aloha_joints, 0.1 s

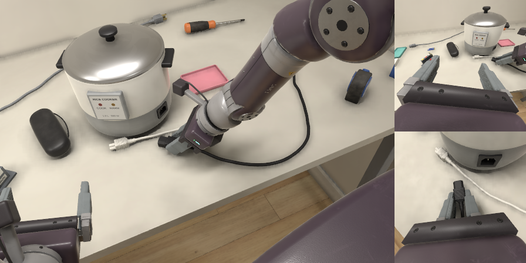R joints -11 46 87 19 116 21 39, 531 -29 18, 50 41 -76, 64 -77 1, 25. L joints 31 59 29 125 -44 -96 144, 422 228 176, 92 -25 -30, -32 -92 -22, 94. Torso joints 793. Camera 78 153 589, 59 -31 -74, -52 -85 -6
[0.544, 1.026, 0.498, 2.177, -0.770, -1.670, 2.515, 1.00, -0.184, 0.808, 1.512, 0.340, 2.030, 0.360, 0.675, 0.26, 0.793]

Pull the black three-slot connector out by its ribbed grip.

[0.544, 1.025, 0.497, 2.177, -0.769, -1.669, 2.517, 1.00, -0.187, 0.820, 1.503, 0.342, 2.027, 0.354, 0.679, 0.00, 0.792]
